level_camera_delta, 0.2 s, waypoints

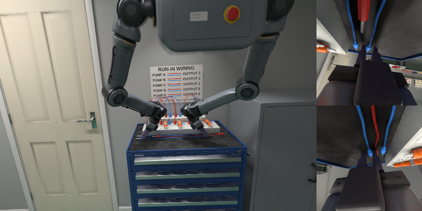R 291 438 973, 58 82 1, 2 -2 100, 21. L -119 438 980, -57 82 2, 0 3 -100, 21. Base. Camera 463, -1 23 97, 100 5 0

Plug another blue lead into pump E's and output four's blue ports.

R500506498500500500500 L500506500500500500500 B500500500
